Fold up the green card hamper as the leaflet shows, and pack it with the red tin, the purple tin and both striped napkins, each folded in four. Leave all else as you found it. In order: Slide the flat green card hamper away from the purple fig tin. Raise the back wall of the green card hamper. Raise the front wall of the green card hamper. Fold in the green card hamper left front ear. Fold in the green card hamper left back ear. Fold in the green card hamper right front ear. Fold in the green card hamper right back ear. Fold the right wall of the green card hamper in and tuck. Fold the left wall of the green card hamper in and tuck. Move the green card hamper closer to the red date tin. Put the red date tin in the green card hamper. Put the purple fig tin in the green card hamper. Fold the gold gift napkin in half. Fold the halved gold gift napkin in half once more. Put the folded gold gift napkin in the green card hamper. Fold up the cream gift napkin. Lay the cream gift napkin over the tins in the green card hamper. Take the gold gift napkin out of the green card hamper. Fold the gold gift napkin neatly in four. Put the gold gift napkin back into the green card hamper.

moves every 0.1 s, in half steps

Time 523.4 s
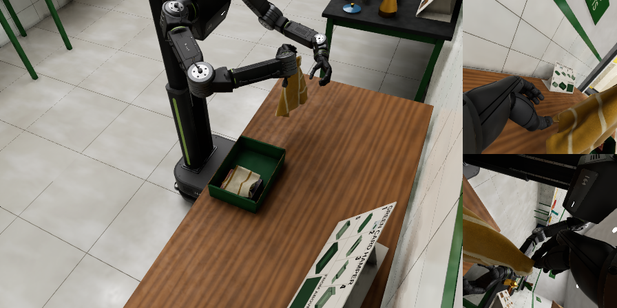C549 R545717564565547560432500573000t511538605i519543605m502540606r489538602l477539592e461695509 L572755577439534428424500565034t512484605i518437606m503438606r489437602l477435591e528736677

L454512464498488501500
L457514461498492501500
L461516459
L466516462
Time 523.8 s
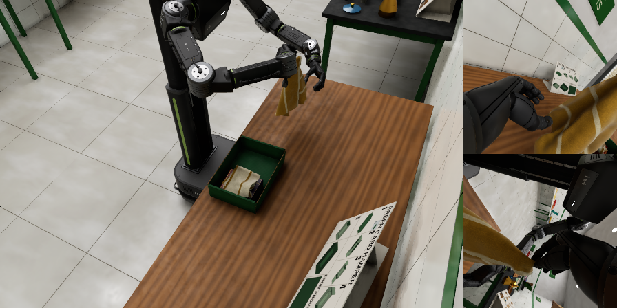C549 R545717564565547560432500573000t511538605i519543605m502540606r489538602l477539592e461695509 L566758571443534425420500560034t512484605i518437606m503438606r489437602l477435591e524739676

L469516465
L473514470
L477510474
L485506484
